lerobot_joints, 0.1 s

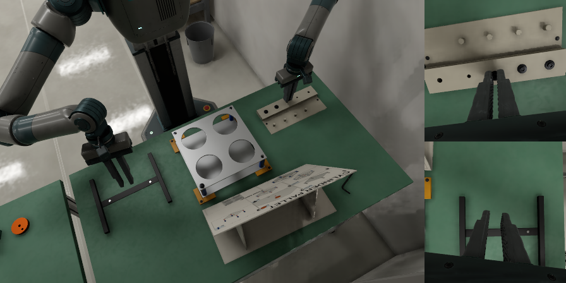R joints 55 55 -52 126 -121 100 67, 570 -316 179, 34 -6 -94, -15 -99 0, 20. L joints 62 67 -82 121 -109 80 55, 468 369 51, 0 0 -100, 0 -100 0, 8. Torso joints 800. Base. Camera 1015 -162 1013, -46 15 -87, 44 90 -7
{"right_j1.pos": 55.2, "right_j2.pos": 54.8, "right_j3.pos": -52.3, "right_j4.pos": 125.7, "right_j5.pos": -120.9, "right_j6.pos": 100.3, "right_j7.pos": 66.8, "right_grip.pos": 15, "left_j1.pos": 62.4, "left_j2.pos": 66.8, "left_j3.pos": -82.1, "left_j4.pos": 120.8, "left_j5.pos": -108.7, "left_j6.pos": 80.3, "left_j7.pos": 54.8, "left_grip.pos": 6, "t1.pos": 800.3, "forward.pos": 0.0, "left.pos": 0.0, "turn_left.pos": 0.0}

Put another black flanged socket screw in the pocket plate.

{"right_j1.pos": 55.2, "right_j2.pos": 54.8, "right_j3.pos": -52.3, "right_j4.pos": 125.7, "right_j5.pos": -120.8, "right_j6.pos": 100.3, "right_j7.pos": 66.8, "right_grip.pos": 15, "left_j1.pos": 68.2, "left_j2.pos": 67.1, "left_j3.pos": -81.0, "left_j4.pos": 124.5, "left_j5.pos": -103.5, "left_j6.pos": 85.4, "left_j7.pos": 56.6, "left_grip.pos": 0, "t1.pos": 800.2, "forward.pos": 0.1, "left.pos": -0.1, "turn_left.pos": 0.0}
